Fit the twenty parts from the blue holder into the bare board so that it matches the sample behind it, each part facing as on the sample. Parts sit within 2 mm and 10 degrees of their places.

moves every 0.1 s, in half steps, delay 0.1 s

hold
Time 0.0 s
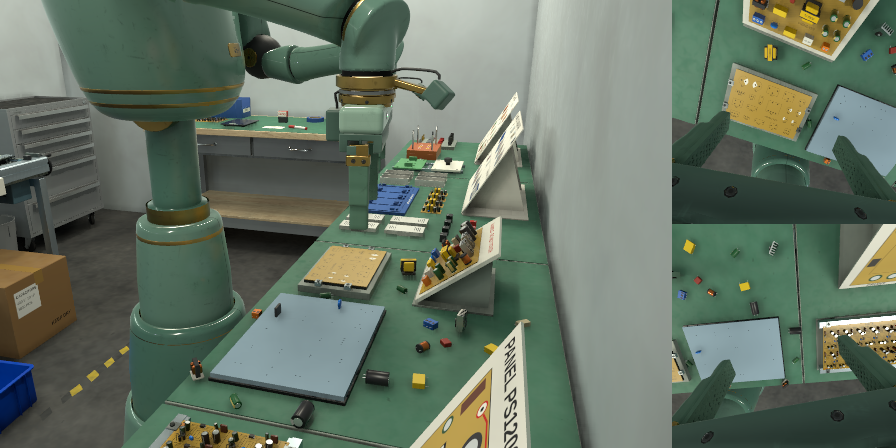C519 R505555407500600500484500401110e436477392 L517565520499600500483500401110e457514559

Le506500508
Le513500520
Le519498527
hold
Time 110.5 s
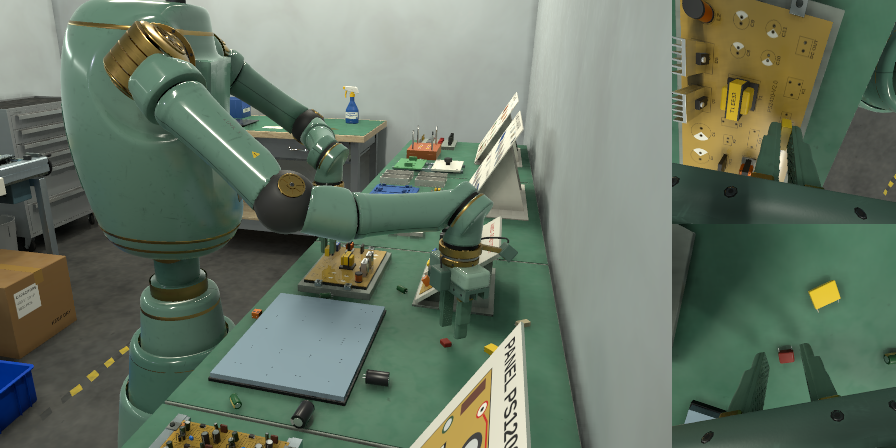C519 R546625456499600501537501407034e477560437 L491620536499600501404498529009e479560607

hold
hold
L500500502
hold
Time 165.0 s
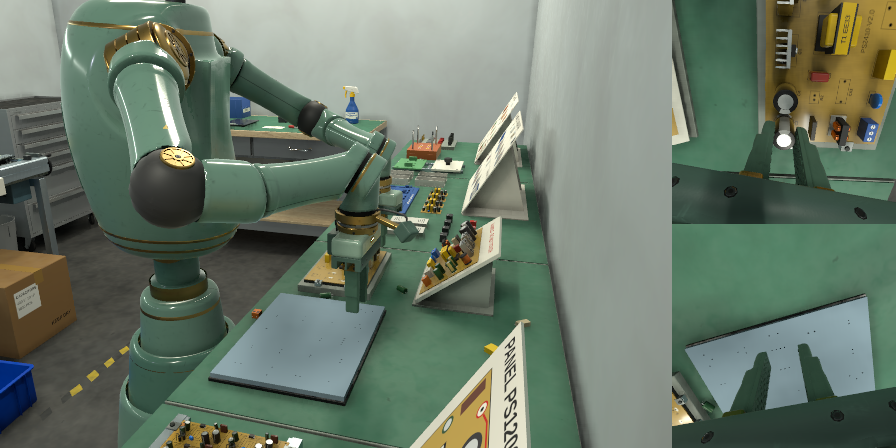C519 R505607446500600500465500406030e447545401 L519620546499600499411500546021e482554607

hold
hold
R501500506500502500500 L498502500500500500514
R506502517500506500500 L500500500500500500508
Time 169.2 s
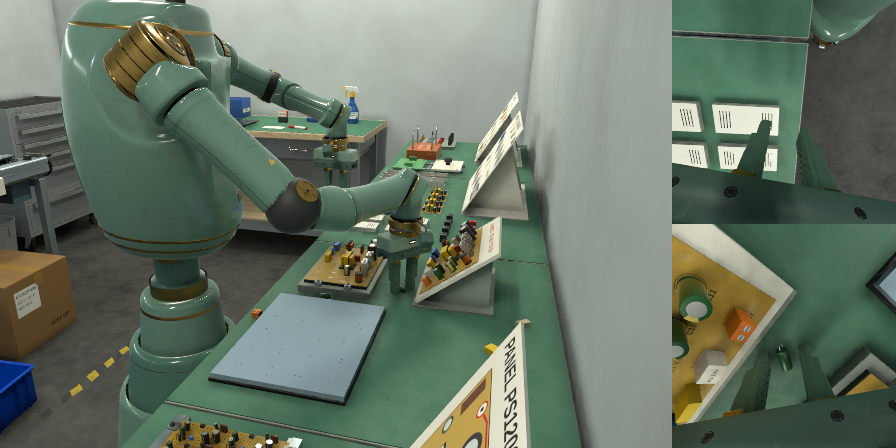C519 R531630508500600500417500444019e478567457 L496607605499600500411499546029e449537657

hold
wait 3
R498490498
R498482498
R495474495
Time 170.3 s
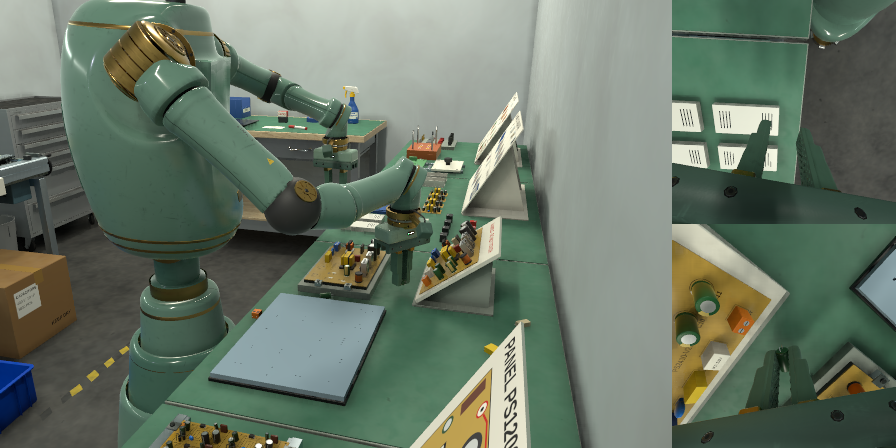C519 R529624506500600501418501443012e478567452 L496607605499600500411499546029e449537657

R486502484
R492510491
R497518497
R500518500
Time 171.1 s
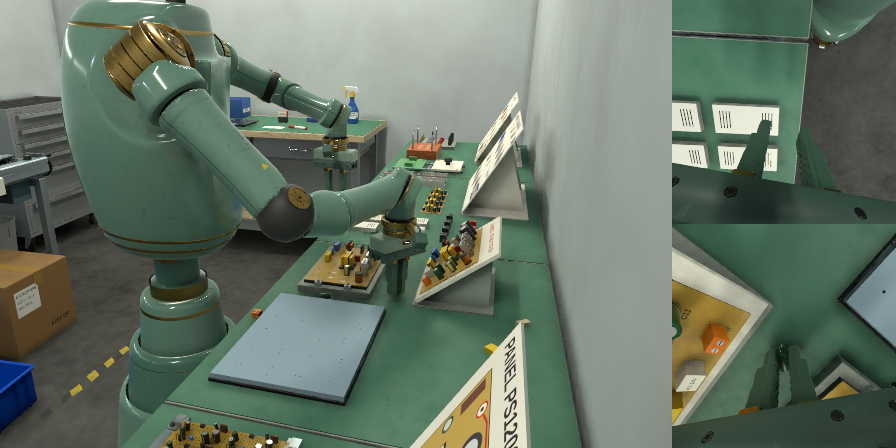C519 R527628503500600500418500443012e476568451 L496607605499600500411499546029e449537657

R498500500
R498504500
R500506500
R500504500
R500502500
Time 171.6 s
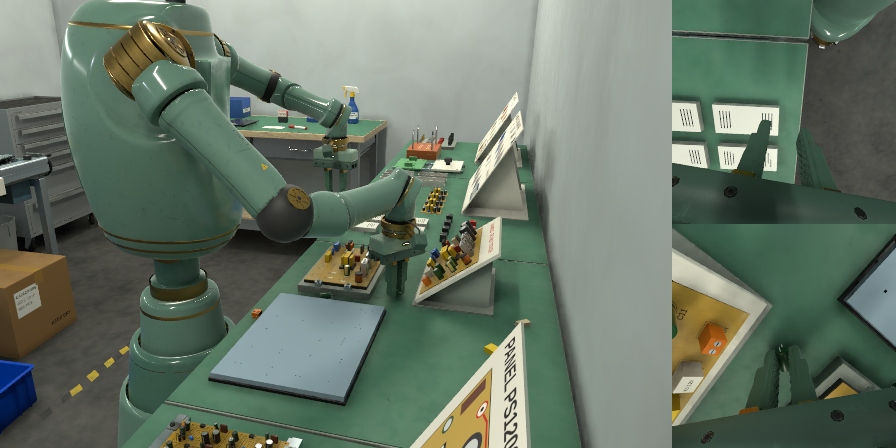C519 R527629503500600501418500443012e475569451 L496607605499600500411499546029e449537657

R500502498
R500504498
hold
R498502500
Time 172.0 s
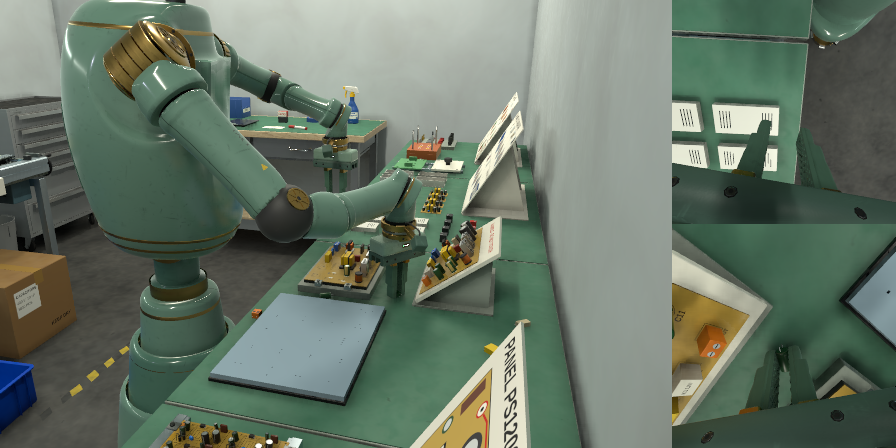C519 R527630503500600500418500443012e475569451 L496607605499600500411499546029e449537657

R500500500
hold
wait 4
R498500500500500500517
hold
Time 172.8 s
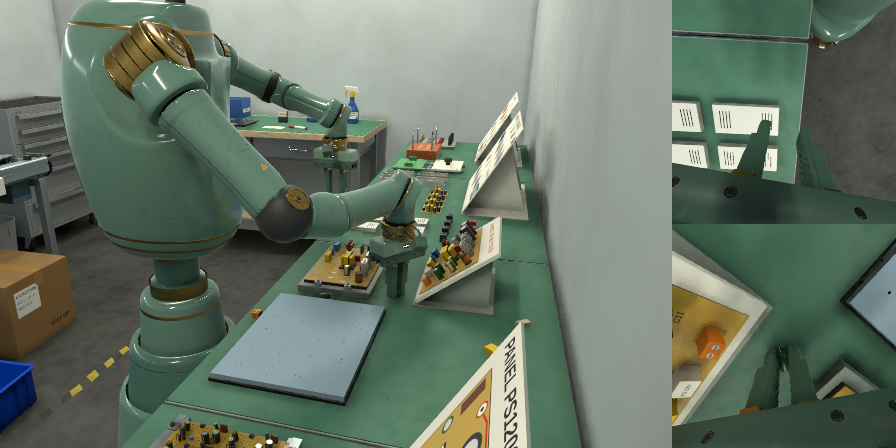C519 R527630503500600500418500443026e475569451 L496607605499600500411499546029e449537657

hold
R500498500
hold
R500490500
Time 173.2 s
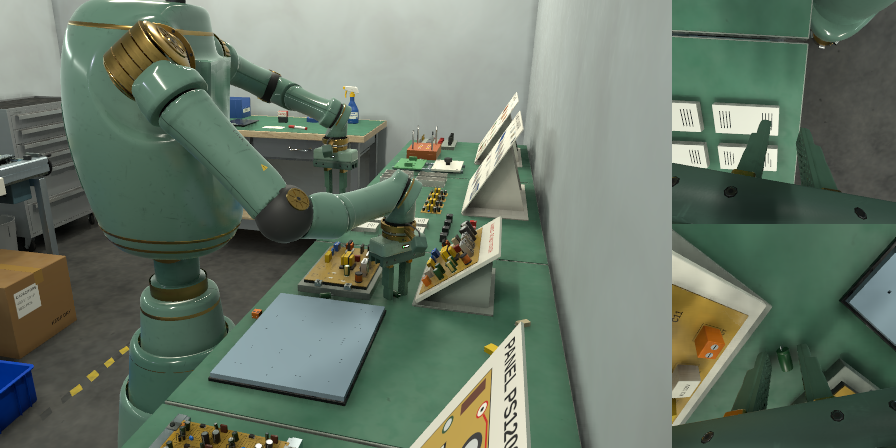C519 R527630503500600500418500443029e475569451 L496607605499600500411499546029e449537657

R500482500500500498500
R502472498
R501466496
R503472493
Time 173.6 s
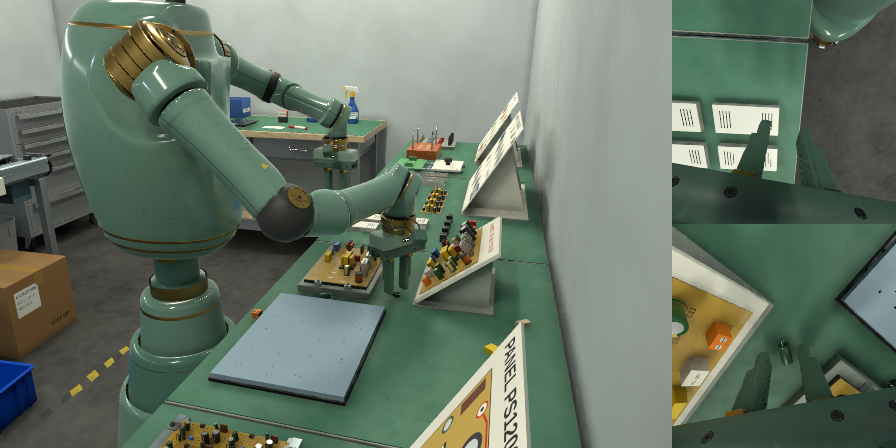C519 R527625502501600500418501443029e476568450 L496607605499600500411499546029e449537657

R506486491
R506496491
R505498493
R503502495
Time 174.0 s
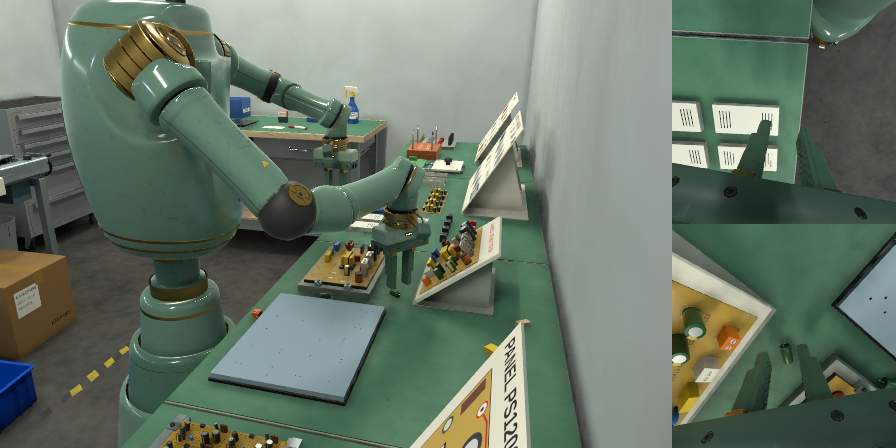C519 R529623501501600500418501443029e477567449 L496607605499600500411499546029e449537657

R502508498
R500510500
R498506500
R498502500
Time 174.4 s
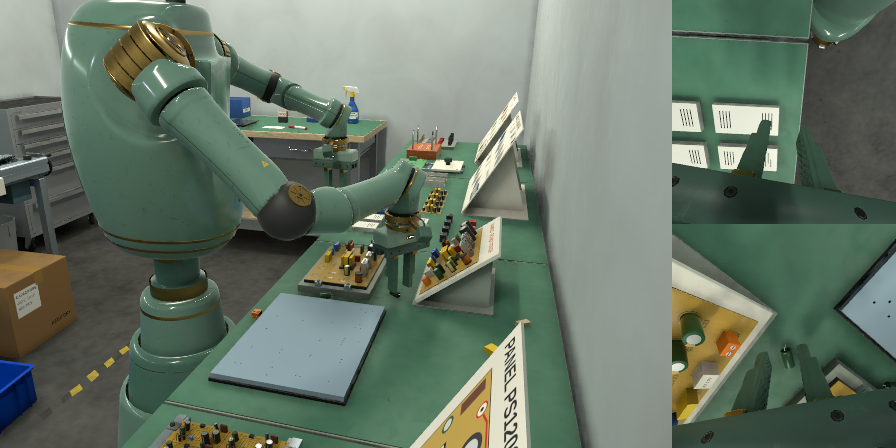C519 R529625501501600500418501443029e476567449 L496607605499600500411499546029e449537657

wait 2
R500500500
R498502498
R498506498
R498508498
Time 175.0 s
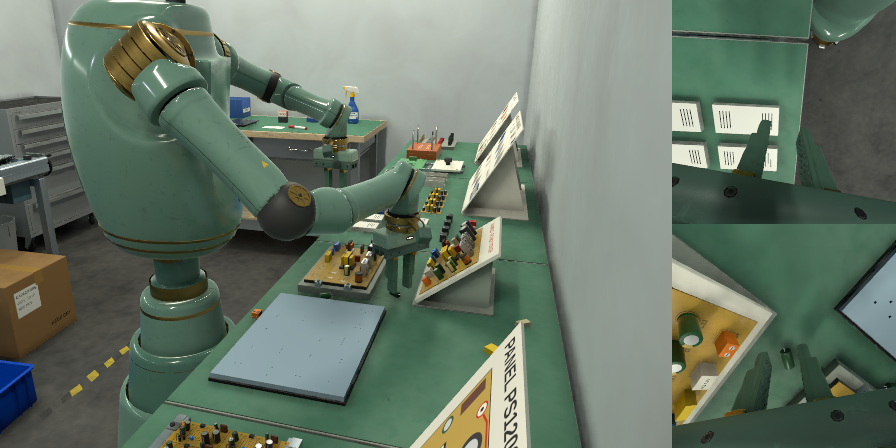C519 R529625500501600500418501443029e476567449 L496607605499600500411499546029e449537657

R500510500
R500510498
R498510498
R498510500
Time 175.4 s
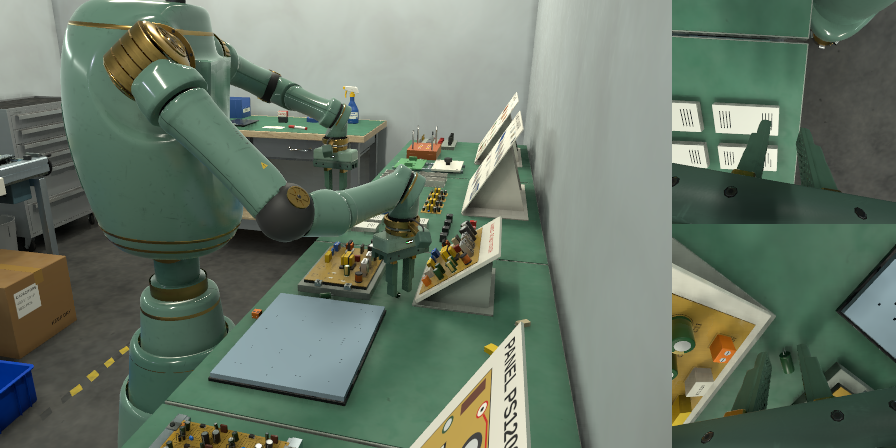C519 R529627500501600500418501443029e476568449 L496607605499600500411499546029e449537657

R500508500
R500508500
R500508500
R498504500
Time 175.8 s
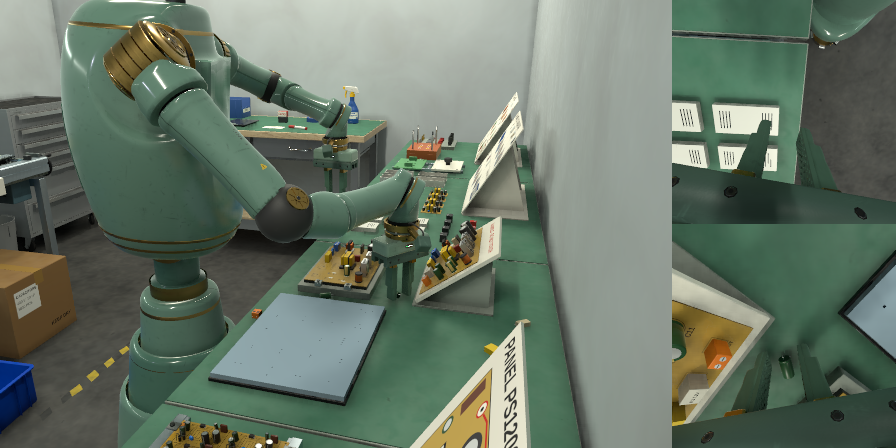C519 R529629500501600500418501443029e475568450 L496607605499600500411499546029e449537657

hold
hold
hold
R500500500500500500480
hold
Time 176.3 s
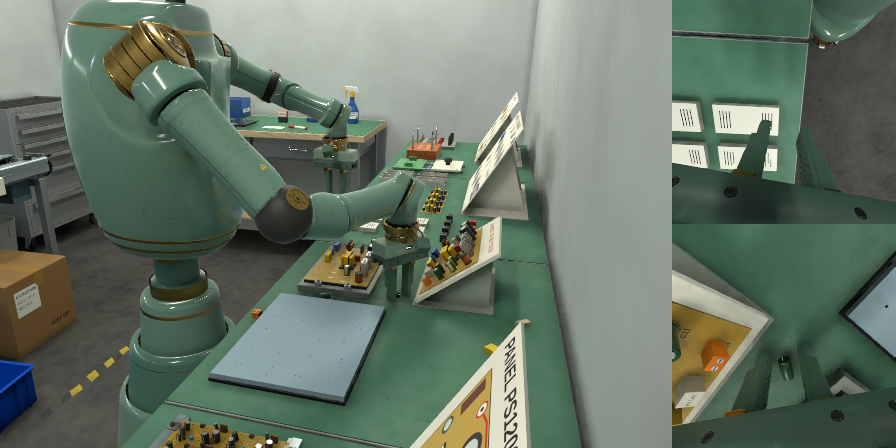C519 R528630500501600500418501443028e475569450 L496607605499600500411499546029e449537657

R500498500
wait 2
R500500500500500500497
R500500500500500500497
R498498500500500500497
R498498500500500500497
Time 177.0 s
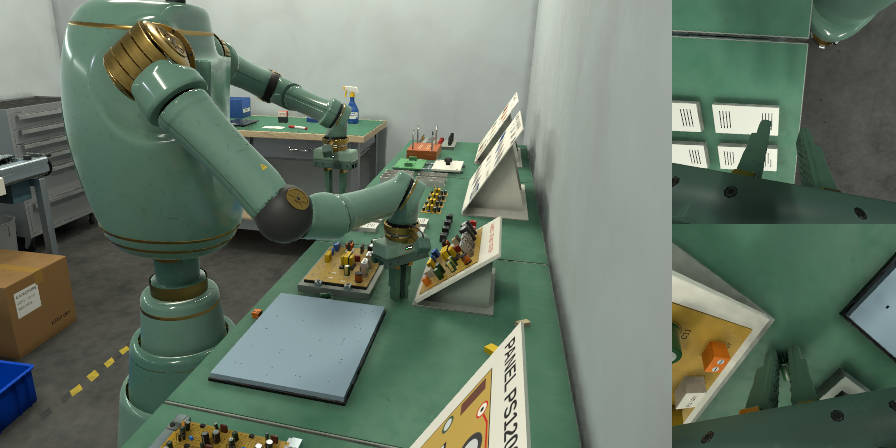C519 R529630500501600500418501443012e475569450 L496607605499600500411499546029e449537657

R498496500500502500497 L499498496500502500496
R498488500502502500497 L499498488498504500500
R492476500506504501497 L501498465492510500500
R480464500516510501497 L499498431483522497500
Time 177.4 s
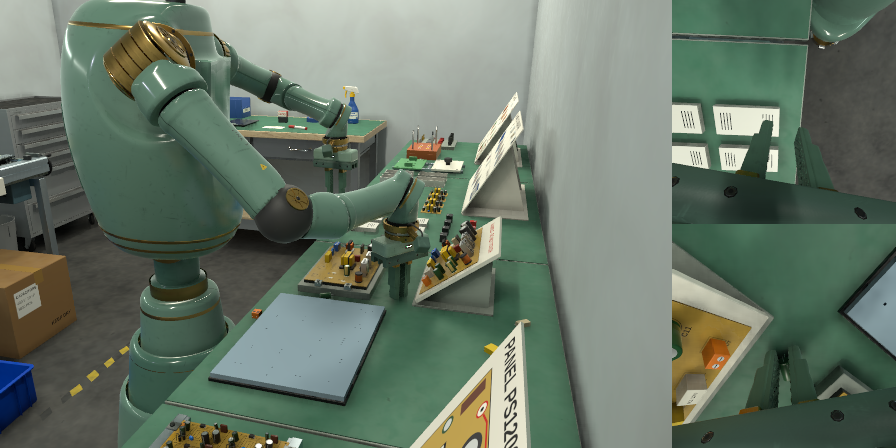C519 R528628501501600501417501444012e475568448 L496607603499600499412500548025e450538656

R460460503529522504497 L499498398476532495500
R438460505547532508497 L499496373472540494500
R421460505558540514497 L501494361469544490500
R415458506565542519505 L502492356466546487500
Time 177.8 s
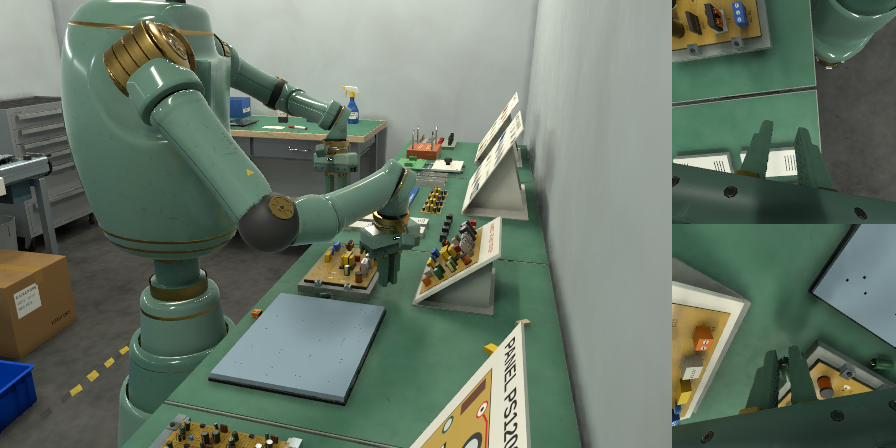C519 R519620501500596526408510461012e463570434 L497607581500598482426513566025e457545649

R417458505562540523500 L502492356466544485500
R426462506556534525500e404508445 L502494356466542483500
R444470504545524521500 L502492356467542480500
R466480503530514514500 L502492356466542477500
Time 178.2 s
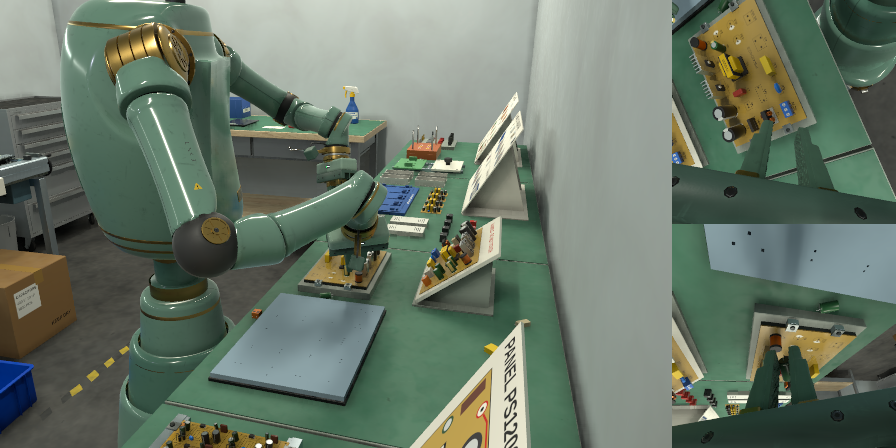C519 R503612502498577563401505491012e445572421 L497605551501591459452537580025e465556636

R484490501514506507500 L502492358466540475500
R494498501505502503500 L501492361467536472500
L501490371469532472500
L499492392474526475500
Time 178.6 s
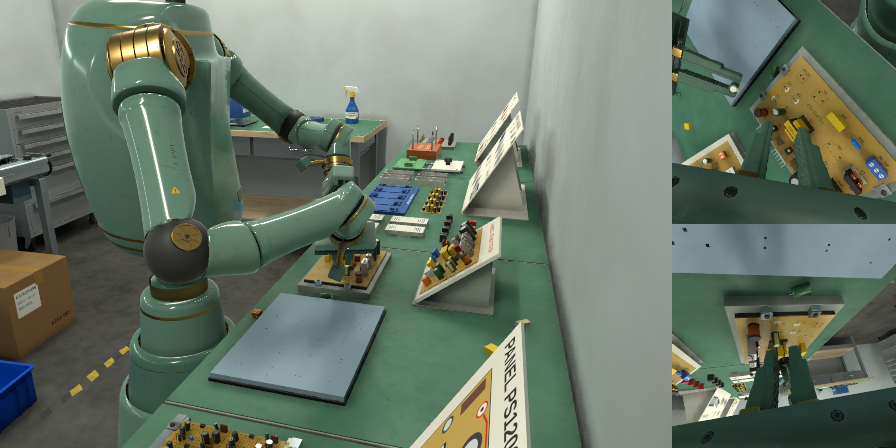C519 R500610502498571571400501496012e442572420 L497604521501579438484561578025e468565620

L500496422482518481500
L501502455490510490500e495520466
L502506479495504495500
L500506492
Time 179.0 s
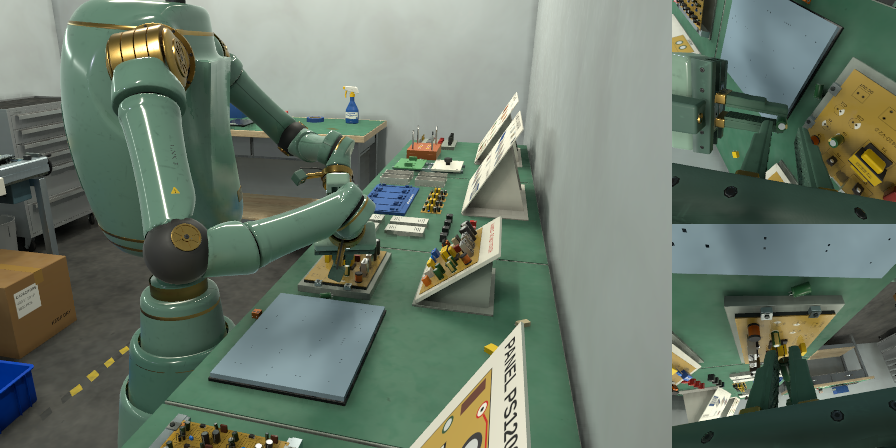C519 R500610502498571571400501496012e442572420 L498604507502571430500570571025e468569612

L499504496
hold
hold
hold
